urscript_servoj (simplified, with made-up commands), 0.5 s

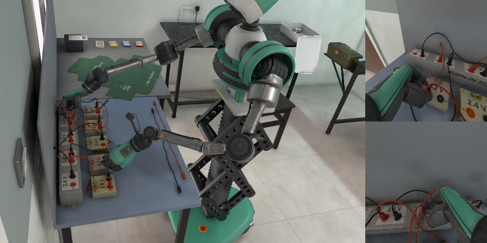R joints 55 14 -48 43 45 -33 51, 717 -102 95, 20 57 -80, 94 -34 -1, 5, tips 15 32 124, 15 62 126, 7 43 73, -10 41 62, -21 40 58. L joints 30 36 -50 90 4 -48 111, 585 152 55, 40 -49 -77, -76 -65 2, 9, tips 15 -30 124, 15 -64 125, 6 -44 73, -10 -40 65, -22 -39 57. Torso joints 341. Base. Camera 677 1140 972, -29 -76 -58, -95 28 12
right: servoj([0.9629, 0.2471, -0.8300, 0.7563, 0.7874, -0.5673, 0.8842])
right: rq_move(241)
right: set_thumb([0.015, 0.032, 0.124])
right: set_index([0.015, 0.062, 0.126])
right: set_middle([0.007, 0.043, 0.073])
right: set_ring([-0.010, 0.041, 0.062])
right: set_little([-0.021, 0.040, 0.058])
left: servoj([0.5226, 0.6331, -0.8730, 1.5762, 0.0691, -0.8400, 1.9324])
left: rq_move(232)
left: set_thumb([0.015, -0.030, 0.124])
left: set_index([0.015, -0.064, 0.125])
left: set_middle([0.006, -0.044, 0.073])
left: set_ring([-0.010, -0.040, 0.065])
left: set_little([-0.022, -0.039, 0.057])
set_torso([0.341])
set_base([0.000, 0.000, 0.0000])

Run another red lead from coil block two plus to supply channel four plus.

right: servoj([0.9711, 0.2558, -0.8270, 0.7906, 0.7688, -0.5987, 0.9114])
right: set_thumb([0.015, 0.032, 0.125])
right: set_middle([0.006, 0.043, 0.074])
right: set_ring([-0.010, 0.040, 0.066])
right: set_little([-0.021, 0.039, 0.059])
left: servoj([0.5541, 0.6662, -0.8839, 1.6321, 0.1126, -0.8864, 1.9279])
left: rq_move(227)
left: set_thumb([0.015, -0.028, 0.124])
left: set_index([0.015, -0.065, 0.126])
left: set_middle([0.006, -0.043, 0.074])
left: set_ring([-0.010, -0.040, 0.067])
left: set_little([-0.022, -0.039, 0.059])
set_base([0.000, 0.000, -0.0002])
